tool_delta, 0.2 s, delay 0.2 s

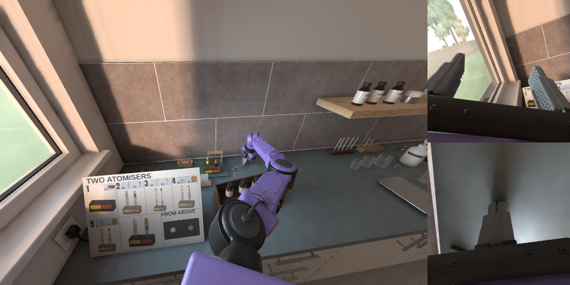R 209 631 733, -11 98 17, 54 20 -81, 0. L -321 55 -150, -29 -23 93, 78 50 37, 94. Base. Head -75 33. Camera 648, 0 54 84, 100 0 0

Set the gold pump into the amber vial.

R500500500500500500511 L500500500500500500500 B500500500
